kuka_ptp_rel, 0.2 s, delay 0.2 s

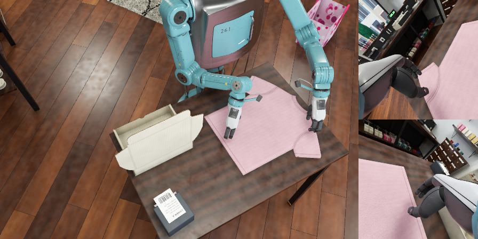R joints 15 -1 -25 107 -33 -104 63, 442 -179 69, 0 0 -100, 64 -77 0, 40, tips 15 20 124, 21 74 125, 4 74 125. L joints 46 18 -38 82 31 -69 9, 588 120 107, 1 0 -100, -91 42 -1, 40, tips 15 -19 125, 21 -74 125, 4 -74 125. Torso joints 356. Base. Camera 969 -683 1334, -46 23 -86, 47 88 -2

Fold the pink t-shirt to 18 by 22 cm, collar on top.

R: PTP_REL {A1 7.89, A2 -0.56, A3 -0.28, A4 -10.35, A5 2.50, A6 -0.66, A7 5.44}
R: GRIP(40.0)
L: PTP_REL {A1 2.42, A2 -1.88, A3 -0.11, A4 -5.78, A5 0.66, A6 2.09, A7 -2.07}
L: GRIP(39.6)
